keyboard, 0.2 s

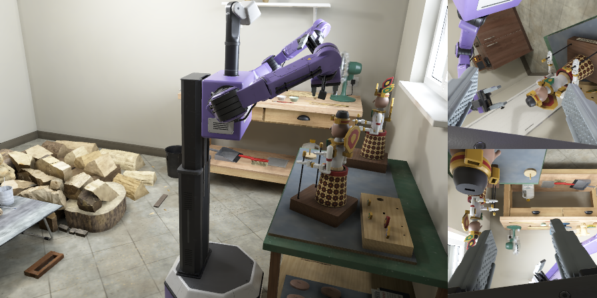R 368 232 1285, 23 62 75, -97 14 19, 61. L 392 150 1733, -44 57 -69, 65 73 20, 94. Base. Camera 750, 1 34 94, 100 -3 0

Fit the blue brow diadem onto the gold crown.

B 0 0 6.1
